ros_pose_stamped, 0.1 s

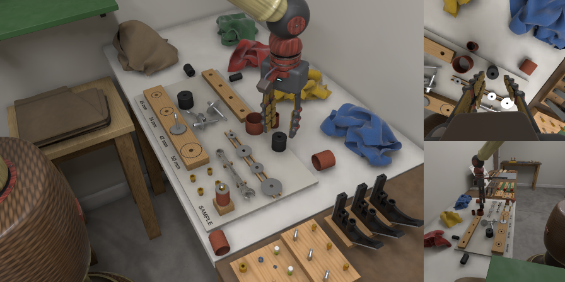R 714 -122 94, 1 0 -100, 49 -87 0, 48. Base. Camera 310 -681 705, 27 67 -69, 90 -43 -7
pose: {position: {x: 0.7138, y: -0.1217, z: 0.0943}, orientation: {x: 0.967, y: 0.253, z: 0.004, w: 0.001}}
gripper: {position: 0.0484}
base: {forward: 0.0000, left: 0.0000, turn_left: 0.000}

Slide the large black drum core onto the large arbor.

pose: {position: {x: 0.7144, y: -0.1201, z: 0.0909}, orientation: {x: 0.967, y: 0.253, z: 0.004, w: 0.001}}
